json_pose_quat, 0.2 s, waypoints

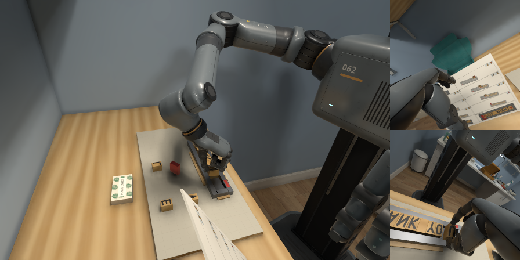R 479 -153 72, 0 0 -100, -82 57 0, 13, tips 16 25 124, 25 66 125, 6 44 64, -13 42 57. L 559 211 340, 0 0 -100, -100 0 0, 96, tips 17 13 122, 29 -106 123, 6 -107 125, -18 -107 121. Base. Camera 794 233 509, -45 -72 -53, -86 51 4
{"right": {"position": [0.479, -0.153, 0.072], "rotation": [0.002, -0.466, 0.885, 0.001], "gripper": 0.013, "thumb": [0.016, 0.025, 0.124], "index": [0.025, 0.066, 0.125], "middle": [0.006, 0.044, 0.064], "ring": [-0.013, 0.042, 0.057]}, "left": {"position": [0.559, 0.211, 0.340], "rotation": [0.000, 0.707, -0.707, 0.000], "gripper": 0.096, "thumb": [0.017, 0.013, 0.122], "index": [0.029, -0.106, 0.123], "middle": [0.006, -0.107, 0.125], "ring": [-0.018, -0.107, 0.121]}, "base": [0.000, 0.000, 0.000]}

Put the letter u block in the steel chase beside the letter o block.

{"right": {"position": [0.474, -0.143, 0.067], "rotation": [-0.002, -0.508, 0.862, 0.002], "gripper": 0.000, "thumb": [0.018, 0.036, 0.121], "index": [0.024, 0.055, 0.122], "ring": [-0.013, 0.041, 0.057]}}
